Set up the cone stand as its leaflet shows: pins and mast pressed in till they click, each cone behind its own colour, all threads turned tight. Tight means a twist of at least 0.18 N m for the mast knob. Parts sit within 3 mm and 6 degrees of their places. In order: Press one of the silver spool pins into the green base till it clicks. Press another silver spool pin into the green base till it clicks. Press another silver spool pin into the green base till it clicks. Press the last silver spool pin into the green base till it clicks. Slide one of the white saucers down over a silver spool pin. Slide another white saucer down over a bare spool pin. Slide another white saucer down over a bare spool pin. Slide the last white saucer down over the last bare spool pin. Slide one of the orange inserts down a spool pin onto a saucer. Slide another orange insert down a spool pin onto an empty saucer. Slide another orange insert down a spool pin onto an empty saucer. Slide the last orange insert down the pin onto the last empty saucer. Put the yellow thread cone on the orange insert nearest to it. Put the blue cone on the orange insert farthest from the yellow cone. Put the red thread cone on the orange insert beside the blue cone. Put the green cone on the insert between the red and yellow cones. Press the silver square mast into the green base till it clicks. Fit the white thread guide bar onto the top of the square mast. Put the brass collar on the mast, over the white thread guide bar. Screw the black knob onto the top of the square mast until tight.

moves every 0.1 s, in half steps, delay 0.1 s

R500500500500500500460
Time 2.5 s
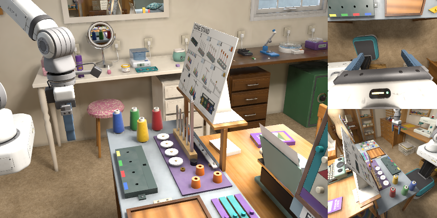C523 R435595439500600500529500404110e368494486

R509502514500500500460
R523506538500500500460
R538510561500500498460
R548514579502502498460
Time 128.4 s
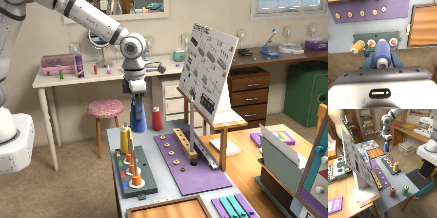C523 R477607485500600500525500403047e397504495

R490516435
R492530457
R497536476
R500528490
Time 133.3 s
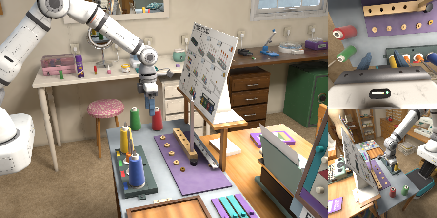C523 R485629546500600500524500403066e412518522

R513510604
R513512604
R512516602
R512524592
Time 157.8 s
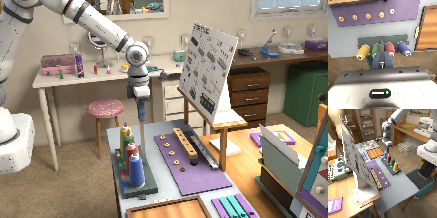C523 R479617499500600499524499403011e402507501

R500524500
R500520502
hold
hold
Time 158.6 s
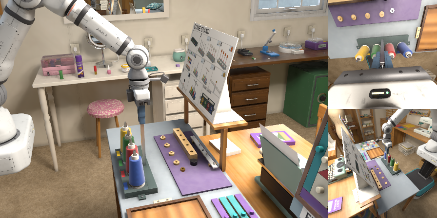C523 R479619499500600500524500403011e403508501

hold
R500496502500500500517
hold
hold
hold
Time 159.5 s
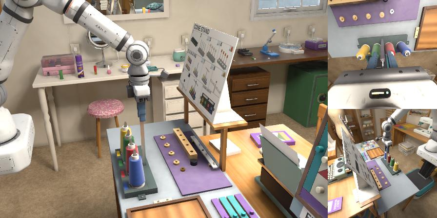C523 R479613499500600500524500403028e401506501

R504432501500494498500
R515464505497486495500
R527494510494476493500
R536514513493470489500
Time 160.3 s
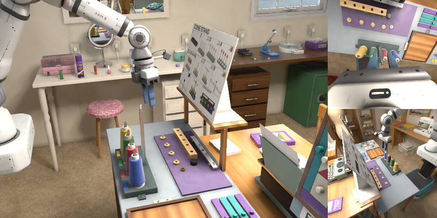C523 R488604502511599495551490414028e399505503

R534534513493466487500
R534534513493466487500
R534536513493466487500
R534534513493466487500
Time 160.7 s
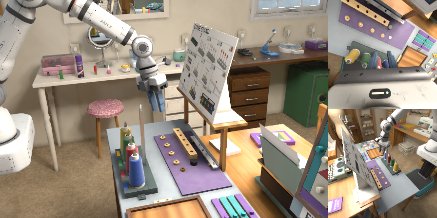C523 R496612505522597494570480431028e404508505

R532534513493466487500
R532534513493464487500
R532536513493464487500
R532536513493466487500
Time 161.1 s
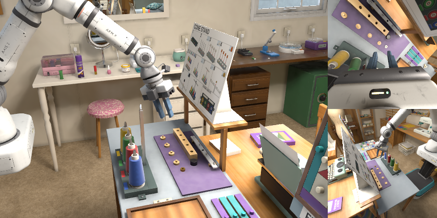C523 R503620508532595496583470453028e408512506

R532536513493466487500
R532534513493466487500
R531534511493466487500
R533534511493466487500
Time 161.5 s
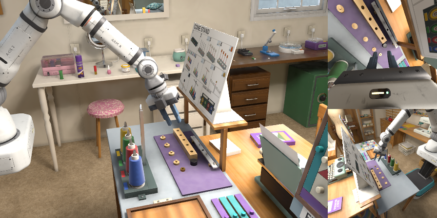C523 R510627511541591500589460478028e414517507

R534534513493466487500
R532536513493464487500
R532536513493466487500
R532534513493468487500
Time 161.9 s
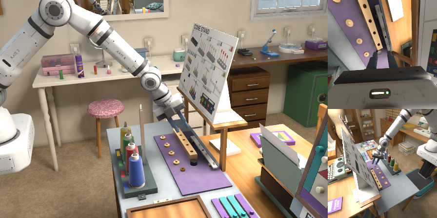C523 R517635514548587507587452503028e420523506

R538542516496474491500
R547554518
R556564520500496498500
R558568522
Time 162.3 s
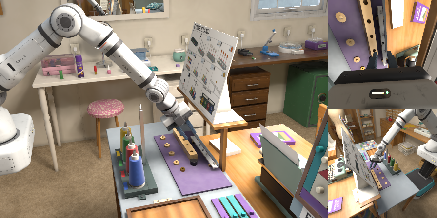C523 R526645517552585513582447520028e428533506

R549560520
R536544515
R520524508
R509508502
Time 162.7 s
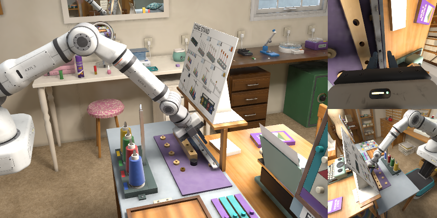C523 R537658521552585513582447520028e437547509

R502500502
hold
hold
R498520500497500515500
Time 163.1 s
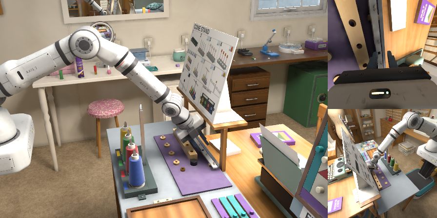C523 R538659521552584513582446520028e437549509

R498536500492500528500
R500528498493500522500
hold
hold
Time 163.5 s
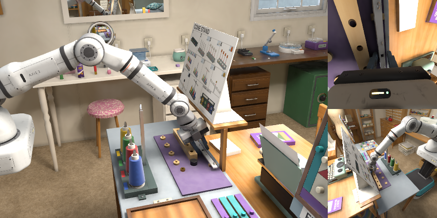C523 R538664521540591510588459522028e440555510

hold
R500500498500500500485
hold
hold
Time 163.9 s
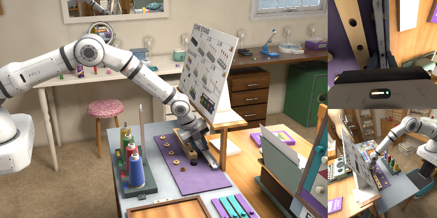C523 R538664521540591510589459522023e440556510

hold
hold
R500494500
R500490500500500498500
R500484500502500491500
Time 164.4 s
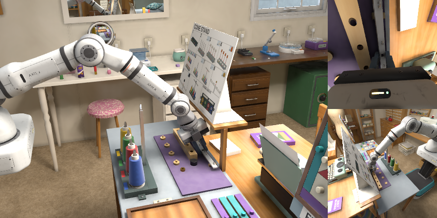C523 R538664521540591510589459522018e440555510

R500482502505500485500
R500480500504500483500
R498480498504500483500
R483468496
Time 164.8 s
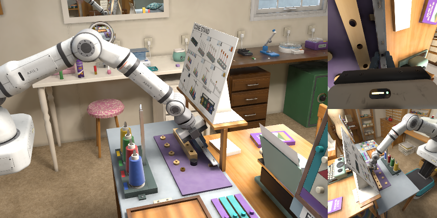C523 R538660521548587512584451521018e438551509

R463452492
R443432490499500504500
R430422489
R424418488499500506500
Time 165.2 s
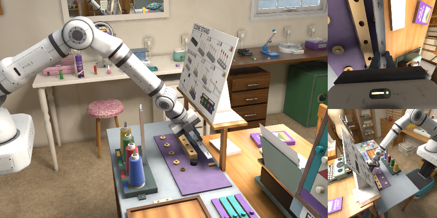C523 R531650520551585512582447521018e432539508

R421420487499500506500
R422422489497500507500
R422420489497500507500
R422420489499500506500
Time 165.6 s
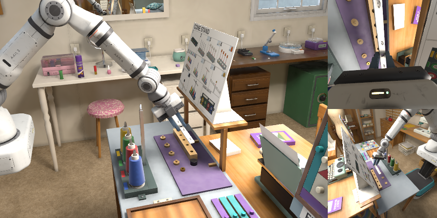C523 R514633517548587511584450521018e417520507

R421420487499500506500
R423420486499500506500
R423420484497500507500
R425420478497500507500
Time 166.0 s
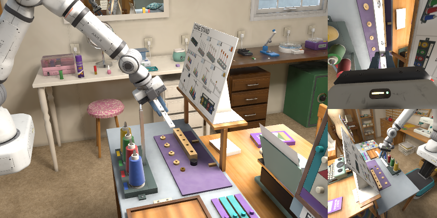C523 R497616515545588511586453521018e399505505

R430424471499500506500
R446436461499502506500
R463452455
R483474451499500504500
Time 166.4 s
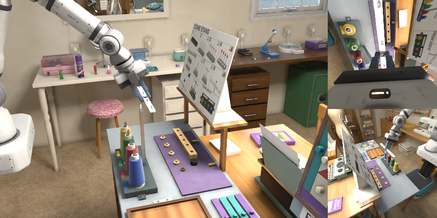C523 R482600509542590510588457521018e381496502

R493494452
R499516467498500502500
R498526484
R499520494
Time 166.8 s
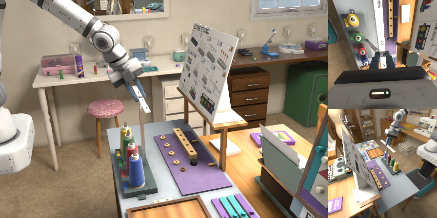C523 R479598500540591510589459521018e378495500

hold
hold
hold
R500502500
R500506498
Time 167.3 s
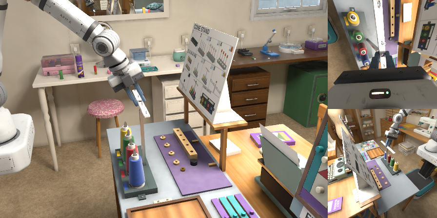C523 R479601499540591509589459521018e380496499

R500510498
R500514500
R500516500
R500518500
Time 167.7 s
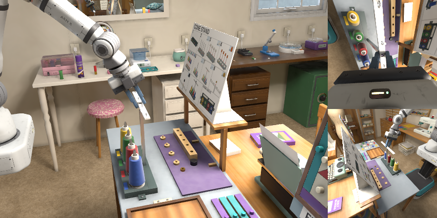C523 R479603499540591509589459521018e381496499

R500514500
R500510500
R500508500
R500508500
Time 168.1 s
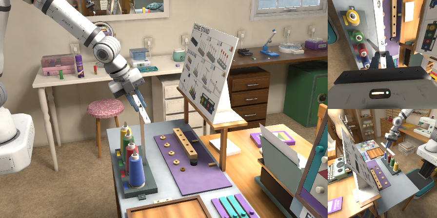C523 R479606499540591509589459521018e383497499

hold
hold
R500502500500500500512
hold
hold
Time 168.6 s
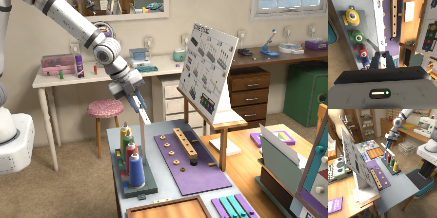C523 R479607499540591509589459521018e383497499

hold
R500494500
R498474498
R500450500500500502500
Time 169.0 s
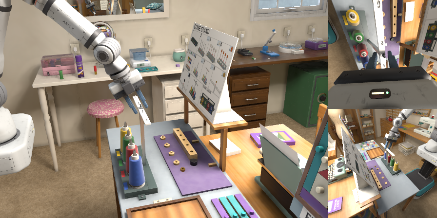C523 R479606499540591509589459521030e383497499

R501430506497500507500
R505424511496500511500
R511444522496500511500
R517474529498500511500
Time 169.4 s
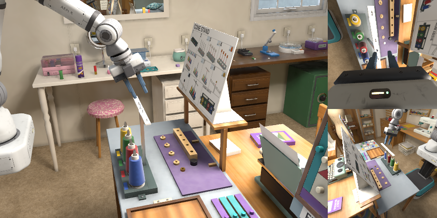C523 R480592501535593508591464522030e378495500

R523508532498500511500
R531536528498500511500
R542564513497500513500
R551584499497500515500
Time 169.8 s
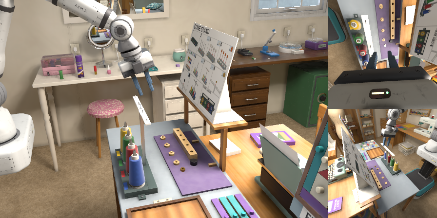C523 R486595506527596506593472522030e385498502

R554594484496500517500
R552594476496500517500
R551592472496500517500
R551594470496500517500
